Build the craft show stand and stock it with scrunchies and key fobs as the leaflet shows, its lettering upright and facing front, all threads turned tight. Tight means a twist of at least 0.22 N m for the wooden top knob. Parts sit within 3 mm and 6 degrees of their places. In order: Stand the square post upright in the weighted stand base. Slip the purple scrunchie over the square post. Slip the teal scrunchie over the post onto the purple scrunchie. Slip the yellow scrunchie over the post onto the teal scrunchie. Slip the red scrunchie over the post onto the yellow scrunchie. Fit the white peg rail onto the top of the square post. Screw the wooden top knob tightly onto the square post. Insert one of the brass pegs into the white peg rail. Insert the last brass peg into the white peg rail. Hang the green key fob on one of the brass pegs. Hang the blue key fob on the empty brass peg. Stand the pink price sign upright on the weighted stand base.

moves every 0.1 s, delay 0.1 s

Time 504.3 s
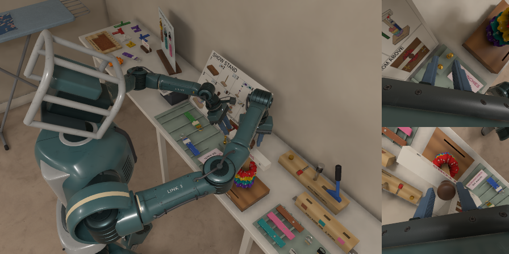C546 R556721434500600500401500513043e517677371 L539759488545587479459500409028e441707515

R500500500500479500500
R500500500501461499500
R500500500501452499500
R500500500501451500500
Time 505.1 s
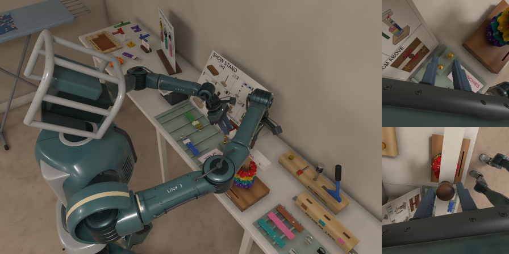C546 R556721434500600500456500410043e517677371 L539759488546587479459500409028e441707515

R500500500501451500500
R500500500501451499500
R500500500501452499500
R500500500501451499500
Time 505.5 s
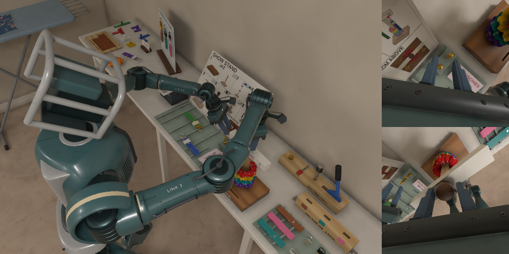C546 R556721434500600500538500407043e516677372 L539759488545587479459500409028e441707515

R500500500501451500500
R500500500501451500500
R500500500502451499500
R500500500502451499500
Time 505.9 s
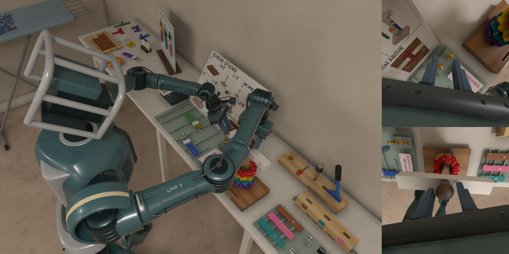C546 R556721434500600500586500450043e517677371 L539759488545587479459500409028e441707515

R500500499501451500500
R500500500501455500500
R500500500501472499500
R500500500500490499500
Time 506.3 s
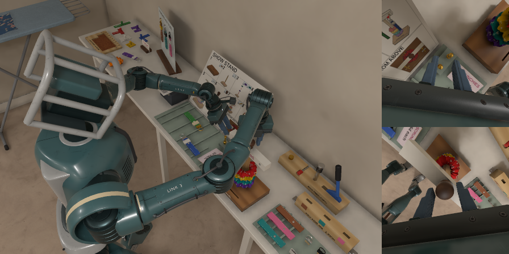C546 R556721434500600500600500509043e517677371 L539759488545587479459500409028e441707515

hold
R500500501500500500460
R500500500500500501460
R500500500500500501462
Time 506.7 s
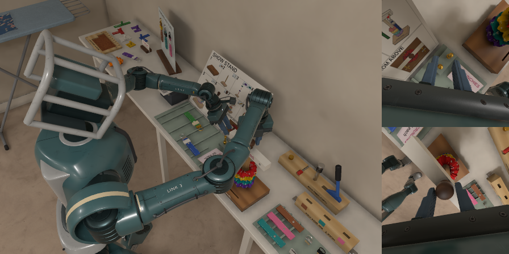C546 R556721434500600500599500510033e516676371 L539759488545587479459500409028e441707515

hold
hold
hold
R500500500500522500500
R500500500499544501500
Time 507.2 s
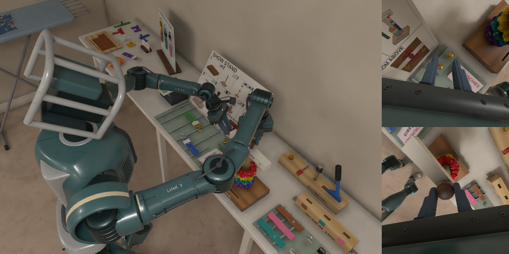C546 R556721434500600500600500496032e517676371 L539759488545587479459500409028e441707515

R500500499499551501500
R499500500499552501500
R500500500499552501500
R499500500498552501500
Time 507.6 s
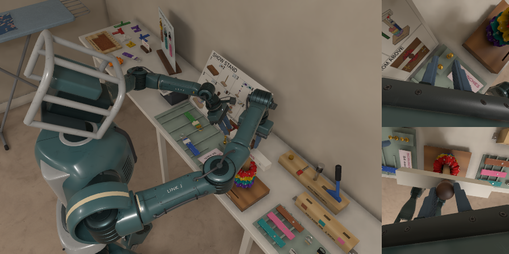C546 R556721434501600501568500427032e517676371 L539759488545587479459500409028e441707515

R499500500499553502500
R500500500499552501500
R500500500499551501500
R500500500499551501500e500504501
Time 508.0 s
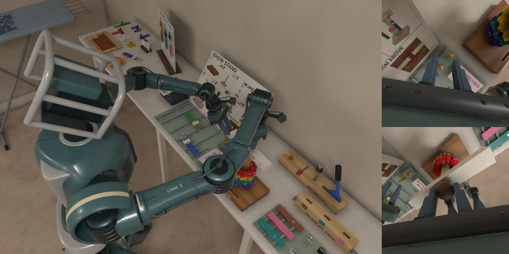C546 R556721434500600501495501400032e517676371 L539759488545587479459500409028e441707515

R500500499498552501500
R500500499498553501500 L500500500
R500500499498551501500
R499500499498551502500
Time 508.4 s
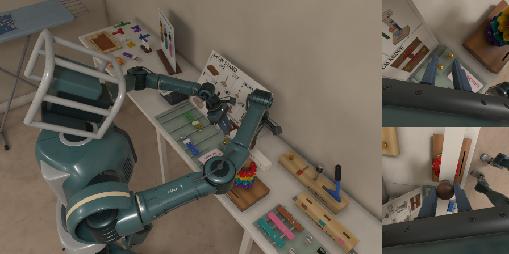C546 R556721434501600501426501433032e517678371 L539759488546587479459500409028e441707515

R499500499498547502500
R499500499498541502500
R499500499498533502500
R500500499499528501500
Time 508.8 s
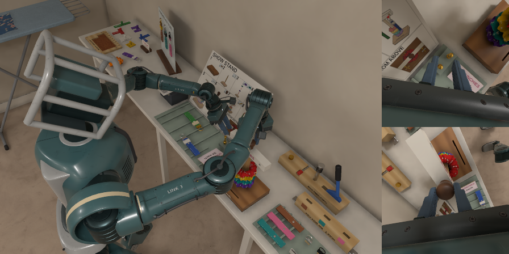C546 R556721434500600500401500487032e516677372 L539759488546587479459500409028e441707515

R500500500500523500500
R501500500500518500500
R501500500500510500500
R500500500500504500500
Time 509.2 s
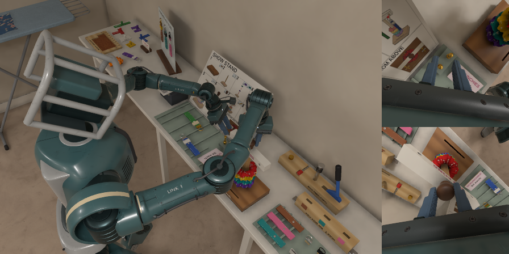C546 R556721434500600500401500512032e516678371 L539759488545587479459500409028e441707515

hold
hold
R502500502500496500500
R504500503500491500500
hold
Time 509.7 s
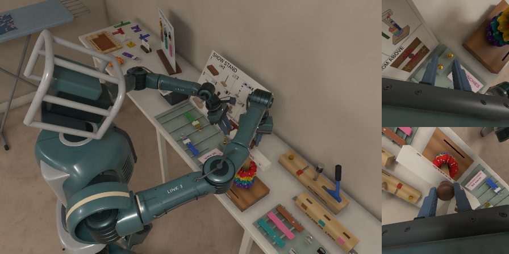C546 R556721434499600500400499508032e516677373 L539759488546587479459500409028e441707515

hold
R501500500501499499500
hold
R501500501
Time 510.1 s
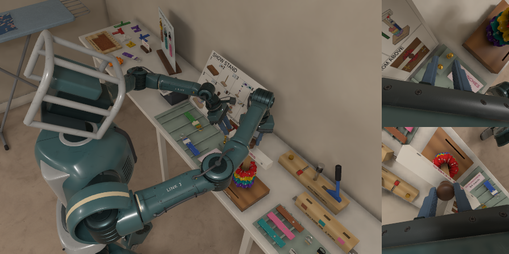C546 R556721434499600500400499504032e516677373 L539759488546587479459500409028e441707515

hold
R500500500500501499500
R498500499500502499500
R498500498500502499500
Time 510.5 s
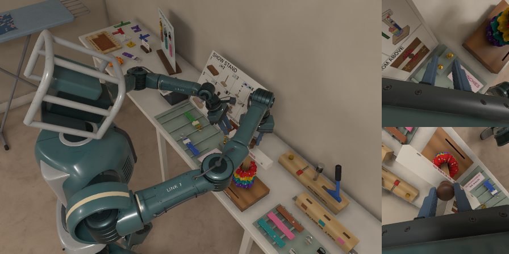C546 R556721434499600500400499505032e516677372 L539759488546587479459500409028e441707515

hold
hold
L500502500
L498512502
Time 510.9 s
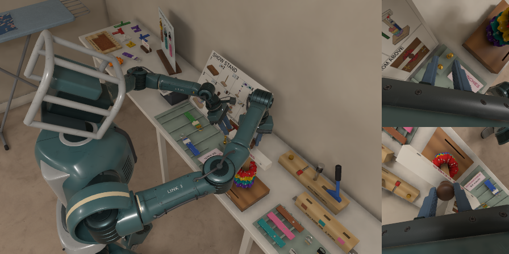C546 R556721434500600500400500506032e516678371 L539759488546587479459500409028e441707515

L495522504
L495527504
L497526503
L499525501
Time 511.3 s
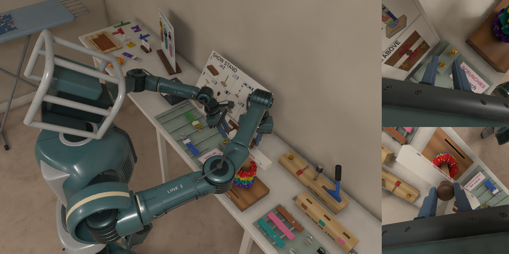C546 R556721434500600500400500506032e516678372 L537769489545587479459500409028e440711514

L500522501
L500520501
L500518500
L500511499
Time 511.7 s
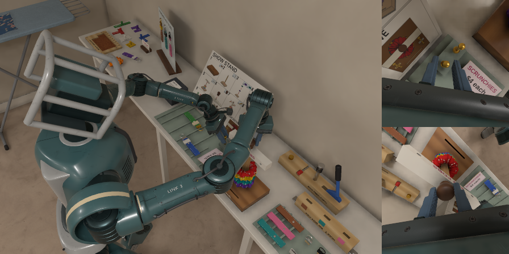C546 R556721434500600500400500506032e516678372 L537779489545587479459500409028e440715512

hold
hold
L500499500500500500472
hold
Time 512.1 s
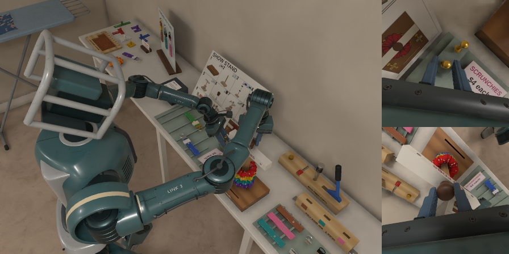C546 R556721434500600500400500506032e516678372 L537780489545587479459500409026e440715512

L500500500
hold
hold
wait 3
L500487501
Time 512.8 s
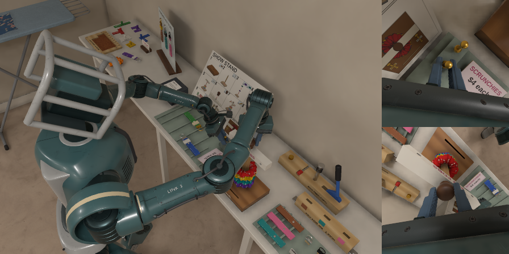C546 R556721434500600500400500506032e516678372 L537780489545587479459500409014e440715512

L499473500
L497464493502503500500
L493463485504507500500
L487464474508513501500
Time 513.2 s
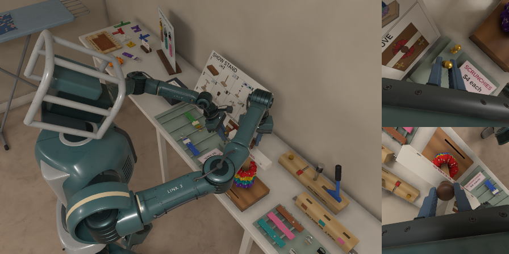C546 R556721434500600500400500506032e516677372 L536768487545587480456502410014e439710515

L482464463511519502500
L480464459514522502500
L479465459516524502500
L479467461517525502500
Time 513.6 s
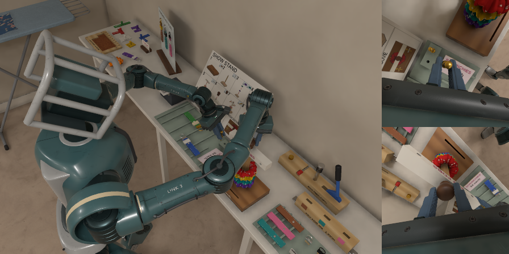C546 R556721434500600500400500506032e516677372 L528752471538591484432516428014e443702516

L479467464519525501500
L480469467520525500500
L482472471521525500500
L484476476521524500500e525478486
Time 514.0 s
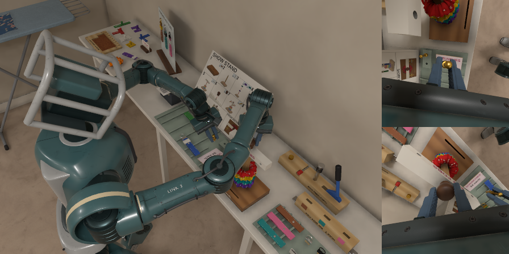C546 R556721434500600500400500506032e516678372 L519736455534594500410533471014e453694512

L486479480522523500500e525476484
L489482484522522499500
L491485487522521499500
L494489491523520498500
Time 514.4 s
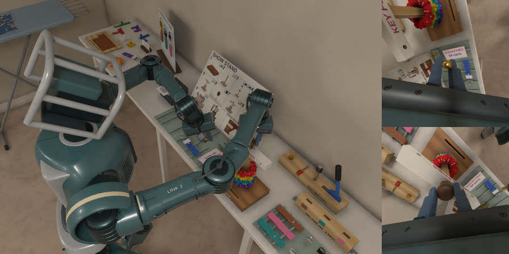C546 R556721434500600500400500506032e516678372 L513728447539590519408536515014e462685505

L497491494524520498500
L500494496525519498500e515471483
L502497499525518497500e512461482
L505499501525518496500e511467479
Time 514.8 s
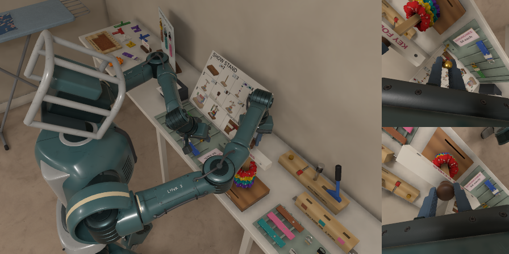C546 R556721434500600500400500506032e516678372 L513725445551577538420526554014e469672497

L508501503525517496500e510477480
L511505506526516496500e511477475
L515508507524514496500e510482477
L521507508516509498500
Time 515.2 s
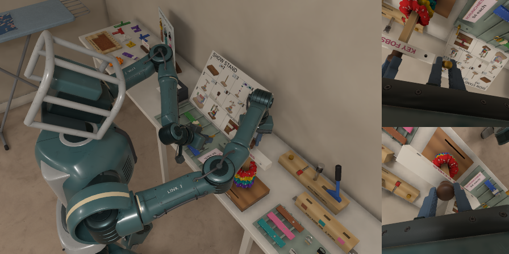C546 R556721434500600500400500506032e516678372 L518727448567555550438505578014e473663487

L523505508507504499500
L515503506
L504501502500501500500
L500500500
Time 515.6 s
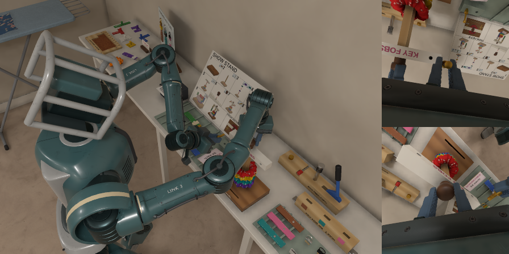C546 R556721434500600500400500506032e516678372 L525729450569552550441500581014e474663486

L500500500500500500500
L501500499
L504502494500499500500
L508504490500498500500
